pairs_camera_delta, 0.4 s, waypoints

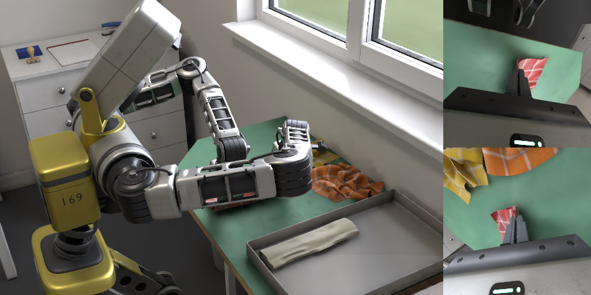R 177 94 1461, -3 63 78, 42 71 -56, 2. L 2 143 1393, -11 65 75, -42 -71 56, 2. Base. Camera 875, -5 -86 -50

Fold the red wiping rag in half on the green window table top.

R: position x=+10 y=+29 z=-6 rotation rx=+3.3 ry=-0.9 rz=+1.2 grip=-2 | L: position x=+10 y=+29 z=-5 rotation rx=+3.2 ry=-0.3 rz=+1.1 grip=-2 | base forward=+0 left=+0 turn_left=+0.0
